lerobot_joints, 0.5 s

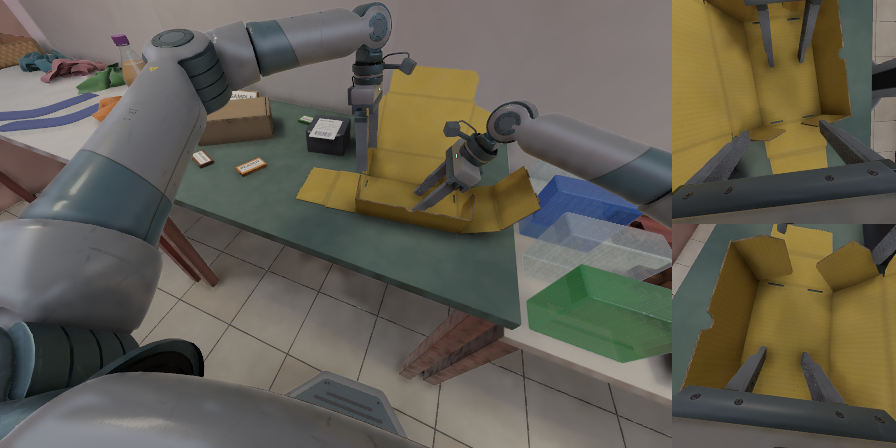R joints 86 32 -84 93 100 -72 -33, 642 -55 18, -1 43 -90, 100 3 0, 64. L joints 101 23 -92 74 109 -93 -38, 679 105 110, -11 -12 -99, -99 0 11, 128. Torso joints 586. Base. Head 17 49. Camera 126 22 464, 62 19 -76, 30 -96 0
{"right_j1.pos": 85.7, "right_j2.pos": 32.4, "right_j3.pos": -84.1, "right_j4.pos": 92.9, "right_j5.pos": 100.1, "right_j6.pos": -71.9, "right_j7.pos": -33.1, "right_grip.pos": 50, "left_j1.pos": 100.9, "left_j2.pos": 22.9, "left_j3.pos": -92.4, "left_j4.pos": 73.6, "left_j5.pos": 108.5, "left_j6.pos": -93.2, "left_j7.pos": -38.0, "left_grip.pos": 100, "t1.pos": 586.1, "forward.pos": 0.0, "left.pos": 0.0, "turn_left.pos": 0.0, "pan.pos": 17.2, "tilt.pos": 49.2}

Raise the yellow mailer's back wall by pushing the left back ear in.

{"right_j1.pos": 84.6, "right_j2.pos": 32.0, "right_j3.pos": -85.0, "right_j4.pos": 92.6, "right_j5.pos": 98.9, "right_j6.pos": -71.0, "right_j7.pos": -32.7, "right_grip.pos": 50, "left_j1.pos": 101.8, "left_j2.pos": 26.9, "left_j3.pos": -93.4, "left_j4.pos": 86.2, "left_j5.pos": 107.2, "left_j6.pos": -89.6, "left_j7.pos": -29.7, "left_grip.pos": 100, "t1.pos": 585.1, "forward.pos": -0.1, "left.pos": 0.0, "turn_left.pos": 0.0, "pan.pos": 17.2, "tilt.pos": 49.2}
